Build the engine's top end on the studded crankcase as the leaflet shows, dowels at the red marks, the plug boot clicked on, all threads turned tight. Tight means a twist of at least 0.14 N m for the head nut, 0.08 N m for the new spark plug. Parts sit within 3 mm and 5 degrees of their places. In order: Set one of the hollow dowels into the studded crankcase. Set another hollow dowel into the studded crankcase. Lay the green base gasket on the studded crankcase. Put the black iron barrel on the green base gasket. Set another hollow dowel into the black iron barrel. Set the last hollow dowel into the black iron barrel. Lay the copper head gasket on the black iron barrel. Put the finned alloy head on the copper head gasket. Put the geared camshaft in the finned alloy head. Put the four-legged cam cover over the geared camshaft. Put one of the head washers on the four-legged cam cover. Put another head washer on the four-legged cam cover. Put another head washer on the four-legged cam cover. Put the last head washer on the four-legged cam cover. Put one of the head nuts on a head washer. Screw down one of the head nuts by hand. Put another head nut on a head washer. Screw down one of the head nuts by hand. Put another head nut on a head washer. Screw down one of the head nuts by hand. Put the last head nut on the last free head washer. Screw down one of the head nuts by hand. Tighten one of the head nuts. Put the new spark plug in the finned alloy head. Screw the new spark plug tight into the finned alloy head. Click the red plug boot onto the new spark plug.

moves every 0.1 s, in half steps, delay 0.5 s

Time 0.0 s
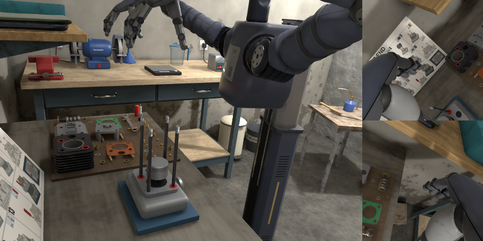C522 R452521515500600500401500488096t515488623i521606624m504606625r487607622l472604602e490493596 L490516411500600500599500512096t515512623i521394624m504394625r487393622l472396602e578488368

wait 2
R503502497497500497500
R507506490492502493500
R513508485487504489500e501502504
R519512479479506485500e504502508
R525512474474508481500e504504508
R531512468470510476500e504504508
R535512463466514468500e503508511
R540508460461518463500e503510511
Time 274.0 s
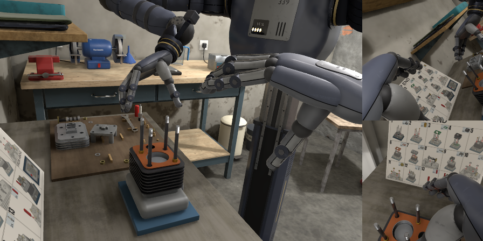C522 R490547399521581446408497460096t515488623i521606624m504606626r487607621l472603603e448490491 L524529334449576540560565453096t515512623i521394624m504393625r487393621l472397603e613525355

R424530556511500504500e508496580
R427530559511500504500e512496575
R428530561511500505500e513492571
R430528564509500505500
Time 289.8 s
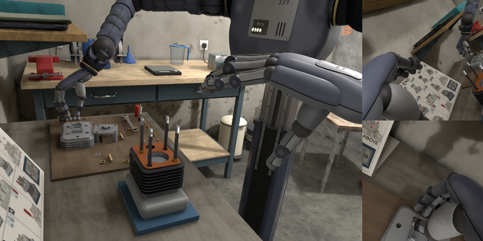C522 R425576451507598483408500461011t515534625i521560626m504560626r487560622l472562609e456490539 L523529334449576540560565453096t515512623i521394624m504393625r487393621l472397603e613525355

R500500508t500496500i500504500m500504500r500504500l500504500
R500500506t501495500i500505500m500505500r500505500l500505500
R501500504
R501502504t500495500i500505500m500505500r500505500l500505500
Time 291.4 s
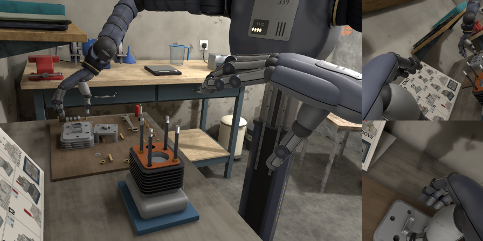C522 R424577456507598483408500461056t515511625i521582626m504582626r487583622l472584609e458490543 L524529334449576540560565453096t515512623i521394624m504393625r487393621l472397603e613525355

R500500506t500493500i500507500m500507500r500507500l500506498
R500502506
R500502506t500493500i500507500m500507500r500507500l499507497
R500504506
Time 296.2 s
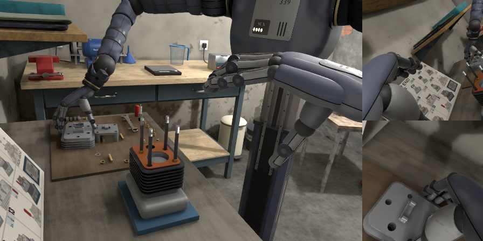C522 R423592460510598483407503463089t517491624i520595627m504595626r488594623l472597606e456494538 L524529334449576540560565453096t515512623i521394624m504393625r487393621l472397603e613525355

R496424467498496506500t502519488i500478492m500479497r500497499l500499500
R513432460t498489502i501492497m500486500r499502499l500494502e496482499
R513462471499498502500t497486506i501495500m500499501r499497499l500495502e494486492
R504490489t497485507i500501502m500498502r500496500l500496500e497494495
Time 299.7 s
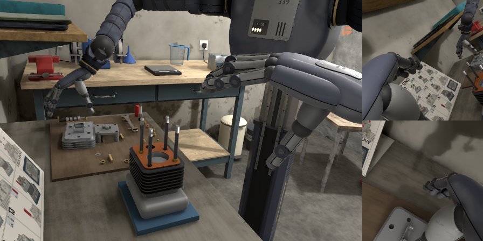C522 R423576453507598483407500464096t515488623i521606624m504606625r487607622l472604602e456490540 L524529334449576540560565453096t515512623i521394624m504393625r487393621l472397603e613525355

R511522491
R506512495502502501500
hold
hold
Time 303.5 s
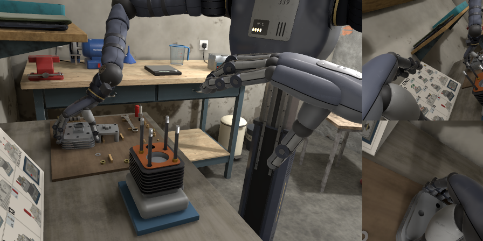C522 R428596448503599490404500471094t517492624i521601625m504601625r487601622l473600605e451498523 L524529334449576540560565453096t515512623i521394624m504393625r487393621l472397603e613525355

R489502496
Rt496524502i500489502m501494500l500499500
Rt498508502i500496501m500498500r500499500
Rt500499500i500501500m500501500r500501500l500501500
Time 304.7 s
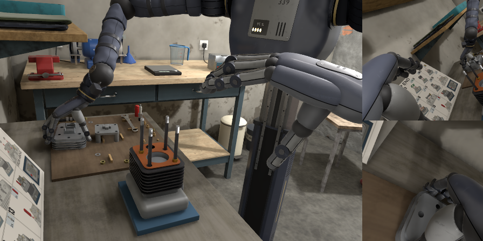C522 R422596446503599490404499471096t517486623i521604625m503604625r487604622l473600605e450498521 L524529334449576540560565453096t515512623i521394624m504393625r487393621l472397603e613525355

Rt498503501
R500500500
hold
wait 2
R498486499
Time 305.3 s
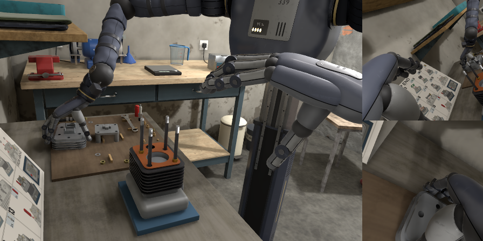C522 R422596446503599490404500471096t515486623i521605624m503606625r487607621l473602604e450498521 L524529334449576540560565453096t515512623i521394624m504393625r487393621l472397603e613525355

R497474501
R496474513498500499500t500502500i499500500
R494482527496502499500
R491490541492504498500t501499500
R489496549490502497500t501498500
R489500549490502497500
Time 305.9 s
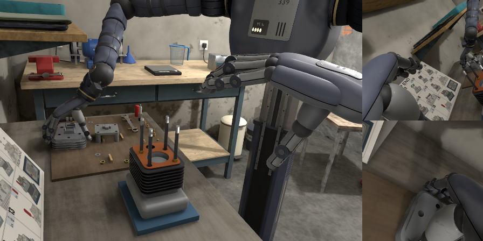C522 R422595446503599490404500471096t515487623i521606624m504606625r487607621l473602604e450497522 L524529334449576540560565453096t515512623i521394624m504393625r487393621l472397603e613525355

R490500539492502498500
R494498519496502499500
hold
R500500500 L501500498
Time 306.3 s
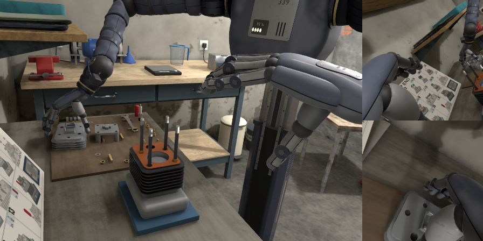C522 R421591450503599488404500472096t514490623i521606624m504606625r487607621l473602604e452495529 L524529333449576540560565453096t515512623i521394624m504393625r487393621l472397603e613525355

hold
hold
hold
R502508501
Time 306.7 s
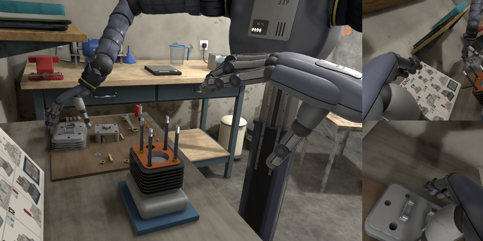C522 R419590459505598482404500474096t515488623i521606624m504606625r487607621l473602604e455494537 L523529334449576540560565453096t515512623i521394624m504393625r487393621l472397603e613525355

R502514501
R500518500e494504486
R500518500
R501516498
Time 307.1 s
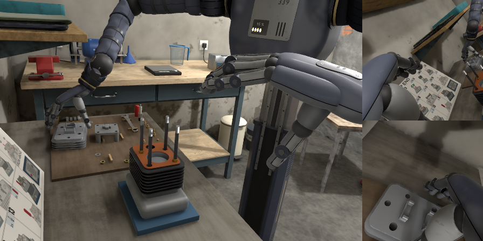C522 R418590459505598482403500474096t515488623i521606624m504606625r487607621l473602604e455494537 L524529333449576540560565453096t515512623i521394624m504393625r487393621l472397603e613525355

R500514500
R500508500
Rl499502499
Ri501499500l499502499
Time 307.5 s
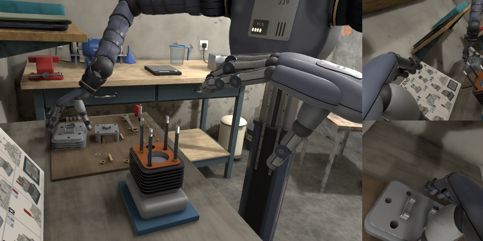C522 R419593459505598482403500474096t515488623i521606624m504606625r487607621l473602604e455495535 L524529333449576540560565453096t515512623i521394624m504393625r487393621l472397603e613525355

Rl499503498
hold
Rl500501499
Ri500490501m500495500r500495500l500495503
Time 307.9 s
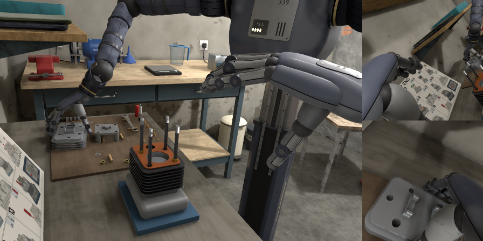C522 R419596459505598482403500474096t515487623i521606624m504606625r487607621l473602604e454496534 L524529334449576540560565453096t515512623i521394624m504393625r487393621l472397603e613525355

Rl500499501
Ri500497501m500495500r500495500
Rm500495500r500495500
Rm500495500r500495500
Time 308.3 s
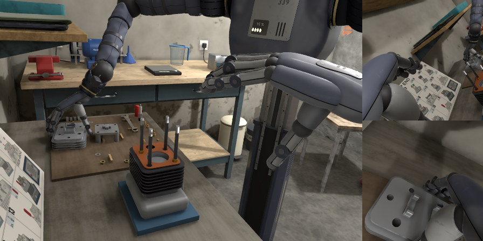C522 R419596459505598482403500474096t515487623i521605624m504606625r487607621l472603603e454496534 L524529334449576540560565453096t515512623i521394624m504393625r487393621l472397603e613525355

Rt500508502i499492501m500498500r500499500l500499500
Rt500524505i499484502m500495501r500497501l500498501
Rt500539505i499478502m500490501r500495501l500497501
Rt500543503i499477502m500489500r500494501l499497502
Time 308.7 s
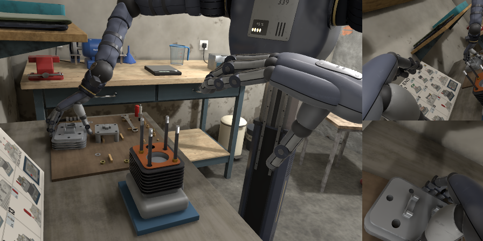C522 R418596459505598482403500474096t515486622i521601625m504601625r487601621l473601604e454496533 L523529333449576540560565453096t515512623i521394624m504393625r487393621l472397603e613525355

Ri500476502m500489500
hold
Rm500488500r501494501l500498501
hold
R500496500
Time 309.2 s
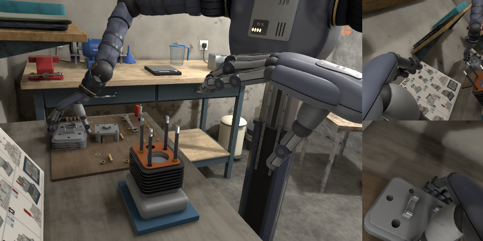C522 R419596459505598482404500474095t516489623i521599625m504600625r487600622l473599605e454496534 L524529334449576540560565453096t515512623i521394624m504393625r487393621l472397603e613525355

R500488500
R503474499t498540502
R504454495
R511442485499498502500
R525436472500496500500
R535436461500496500500
R542436452500494500500
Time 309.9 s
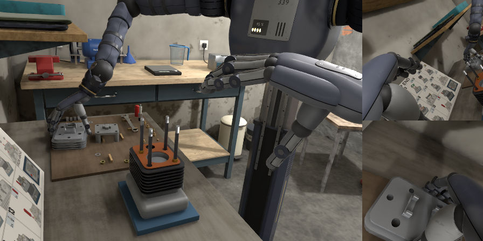C522 R419596459505598482404500474094t516490624i521600625m504600625r487600622l472600605e454495534 L523529333449576540560565453096t515512623i521394624m504393625r487393621l472397603e613525355

R548438448500494500500e492486485
R550438447498494499500e490484478
R552440449498494499500
R554442448500494500500
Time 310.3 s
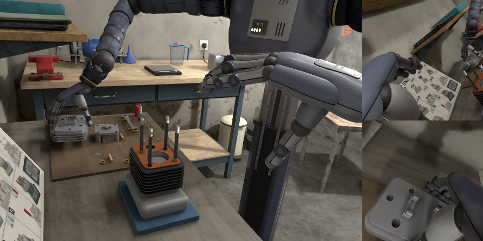C522 R421586456505598482404500473094t515490624i521600625m504600625r487600622l472600605e455493537 L523529334449576540560565453096t515512623i521394624m504393625r487393621l472397603e613525355

R556444448500496500500
R558446447500496500500
R558448447500496500500t498539503m501488500l500497501
R558446447500496500500e484484443
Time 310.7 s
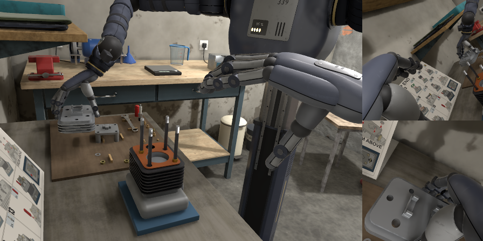C522 R429575447506598482405500469094t515490624i521600625m504600625r487600622l472600605e454490534 L523529333449576540560564453096t515512623i521394624m504393625r487393621l472397603e613525355

R560448450500496500500l500498501e487482440
R560448448l500502499e489476436
R560448448498496499500
R558448447r500494501l500499501
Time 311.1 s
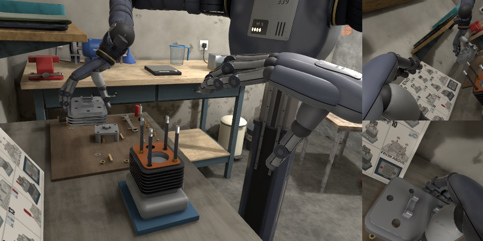C522 R441564435506598482406500466094t515490624i521600625m504600625r487600622l472600605e451488527 L523529333449576540560565453096t515512623i521394624m504393625r487393621l472397603e613525355

R558450449501496498500t500540503l499501500
R558450447e503472423
R559452445500496500500t501540503l500498501e509472419
R562458444t502540503l500499500e514478416
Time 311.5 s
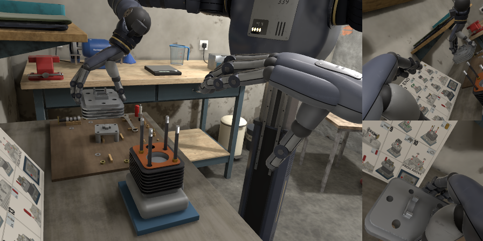C522 R455553422507598483407500464095t514489623i521599625m504599625r487600622l472601604e448485513 L523529333449576540560565453096t515512623i521394624m504393625r487393621l472397603e613525355

R561472439e516484415
R560486437498498499500l500501499e524492411
R555502438e526500416
R546514445t502539503l500494503
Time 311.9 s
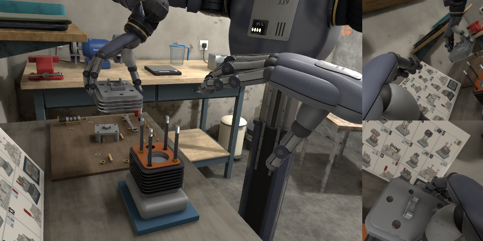C522 R468543410508598483408501461095t513490623i521599625m504600625r487600622l472602604e447480497 L523529333449576540560564453096t515512623i521394624m504393625r487393621l472397603e613525355

R534520458
R520524477
R509516492
R504504501
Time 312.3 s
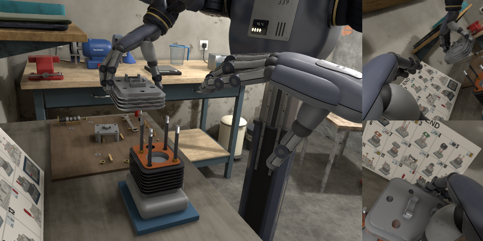C522 R480538397508598483408500460095t514490624i521599625m504600625r487600622l472601604e451477478 L523529333449576540560565453096t515512623i521394624m504393625r487393621l472397603e613525355

hold
hold
Rt498540503l501498501
hold
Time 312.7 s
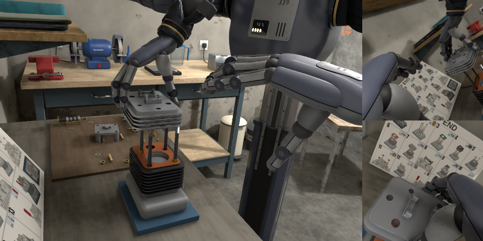C522 R488543387508598483409500459095t516490624i521599625m504599625r487599622l472599605e455480466 L524529333449576540560565453096t515512623i521394624m504393625r487393621l472397603e613525355

hold
R499492504l500503498
hold
R501492503
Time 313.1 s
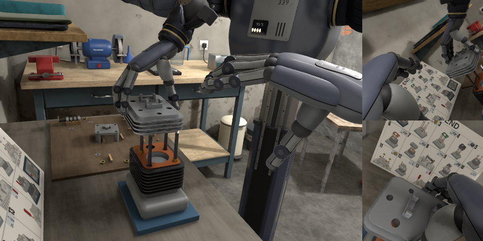C522 R489545387508598483409500459095t516490624i521599625m504599625r487599622l472599605e456481465 L523529333449576540560565453096t515512623i521394624m504393625r487393621l472397603e613525355

Rt500539503l500495503
hold
R503492503m500488500l500501500
R514494509l500499500
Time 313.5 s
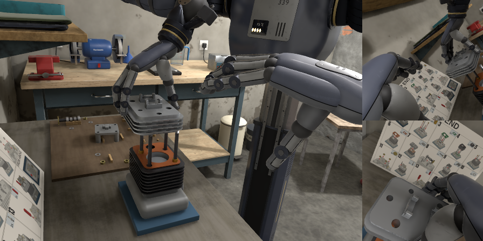C522 R488545387508598483409500459095t515490624i521599625m504599625r487600622l472601604e455481465 L523529333449576540560565453096t515512623i521394624m504393625r487393621l472397603e613525355

R524494512
R526498512
R522500511t501539503l500497501
R512506508e501498496
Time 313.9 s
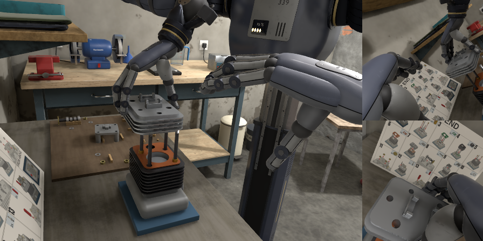C522 R488545387508598483409500459095t515490624i521599625m504599625r487600622l472600605e455481465 L523529333449576540560565453096t515512623i521394624m504393625r487393621l472397603e613525355

R505508504
hold
Rt497539503l499497501
R501502503
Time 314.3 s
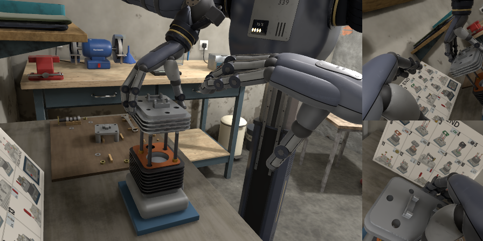C522 R492545388508598482409500459095t515490624i521599625m504599625r487599622l472599605e456482464 L523529333449576540560565453096t515512623i521394624m504393625r487393621l472397603e613525355

R501502503498500499500
hold
Rt495539503i500476502
R501496503
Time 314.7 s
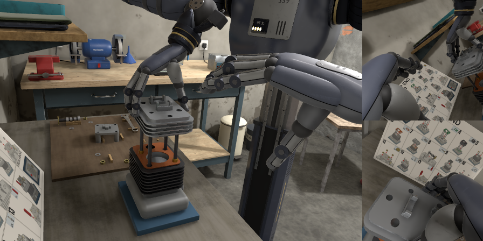C522 R493546389508598483409500459094t517490624i521599625m504599626r487599622l473598605e456482463 L523529333449576540560565453096t515512623i521394624m504393625r487393621l472397603e613525355

R503490503
R501486503
R501484503
hold
hold
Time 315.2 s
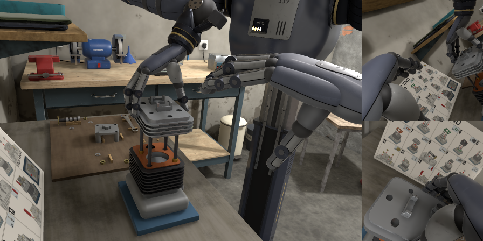C522 R493546389508598483409501459094t517489624i521599625m504599626r487599622l473599605e456482463 L523529333449576540560565453096t515512623i521394624m504393625r487393621l472397603e613525355

hold
hold
R500496500502500501500
R499502502503498503500r501495501l499499501
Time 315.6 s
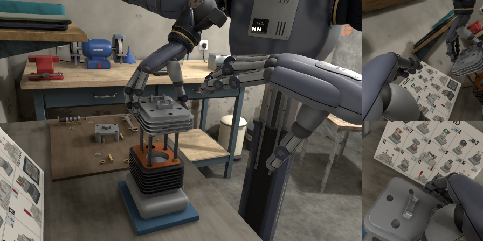C522 R493545389508598483409501459095t515489623i521599625m504599626r487599622l472598606e456482463 L523529333449576540560565453096t515512623i521394624m504393625r487393621l472397603e613525355

R499506502
R501506503
Rl499500500
hold
hold
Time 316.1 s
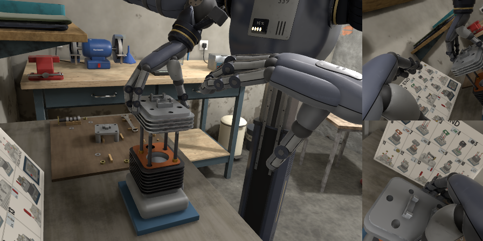C522 R493545389508598483409500459095t515489623i521598625m504599626r487599622l472598606e456481463 L523529333449576540560565453096t515512623i521394624m504393625r487393621l472397603e613525355

R499506502
R499522502
R501534503e501520496
R501540503e504522495
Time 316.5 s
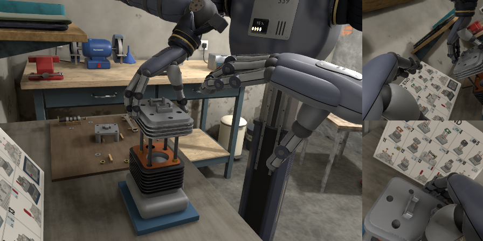C522 R493547389507598484409500459095t514489623i521599625m504599626r487599622l472599605e457483463 L523529333449576540560565453096t515512623i521394624m504393625r487393621l472397603e613525355

R501540503e504520495
R501538503t500540503e504518495
R501530503
R501522504
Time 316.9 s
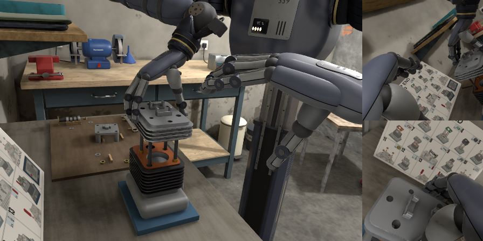C522 R493550389507598484409500459095t514489623i521599625m504599626r487599622l472599605e457484462 L523529333449576540560565453096t515512623i521394624m504393625r487393621l472397603e613525355

R501506503
hold
hold
R501496503
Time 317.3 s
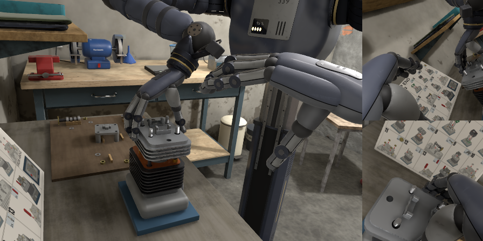C522 R493560389507598484409500459095t514489623i521599625m504599626r487599622l472599605e458489461 L523529333449576540560565453096t515512623i521394624m504393625r487393621l472397603e613525355

R502500501
R502502501
R501502503
R501502503
R501502503t501539503r500495501l498500500
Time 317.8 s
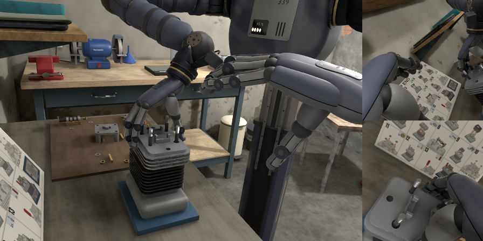C522 R493564389507598484409500459095t515489623i521599625m504599626r488599622l472599605e458492461 L523529333449576540560565453096t515512623i521394624m504393625r487393621l472397603e613525355

hold
hold
R502500501t500529504i500482502m500491501r500497500l499500500
Rt500510502i500494501m500497500r500499500l499500500
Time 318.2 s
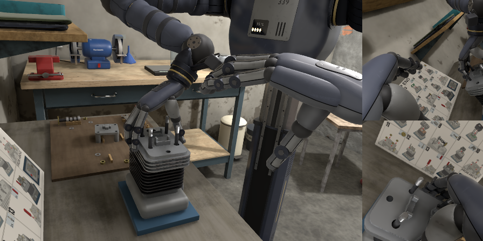C522 R493566389507598484409500458095t514489623i521599625m504599626r488599622l472599605e458493461 L523529333449576540560565453096t515512623i521394624m504393625r487393621l472397603e613525355

Rt500499500i500501500m500501500r500501500l500501500
Rt500498499i500502500m500502499r500502500l500502499
Rt500498499i500501501m500503500r500503500l500503498
R499500502t500499499i500500501m500504500r500504500l500503498
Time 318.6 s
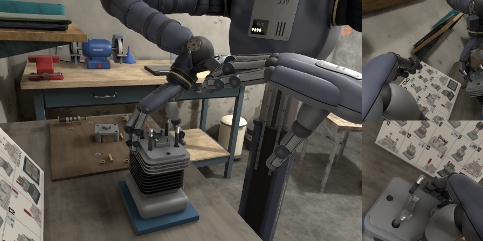C522 R493567389507598484409500459095t515489623i521599625m504599626r487599623l472599605e458494461 L523529333449576540560565453096t515512623i521394624m504393625r487393621l472397603e613525355

Rt500501501i500504499m500504500r500504500l500504498
Rt500503501m500503500
Rt500504502i500503499r500502499
Rm500501500
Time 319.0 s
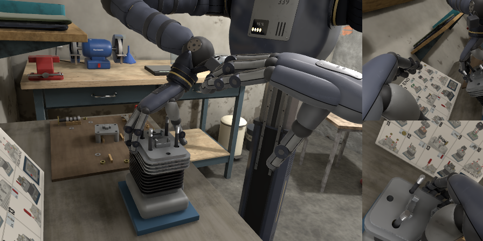C522 R494566389507598484409499459096t515485622i521602625m504601625r487601622l472601604e458494460 L523529333449576540560565453096t515512623i521394624m504393625r487393621l472397603e613525355

Rt500504501i500499500
Ri500499500
hold
hold
